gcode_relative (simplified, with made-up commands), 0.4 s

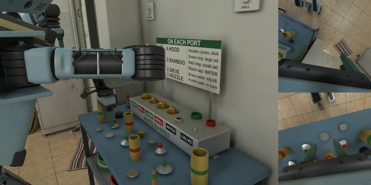R 352 -158 73, 0 -1 -100, 24 97 -1, 53. L 362 300 347, 0 1 -100, 0 100 1, 110. Base. Camera -90 -898 463, 61 73 -30, 75 -66 -7

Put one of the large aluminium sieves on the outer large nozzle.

T1 G91 G1 X-3.5 Y1.8 Z-22.6
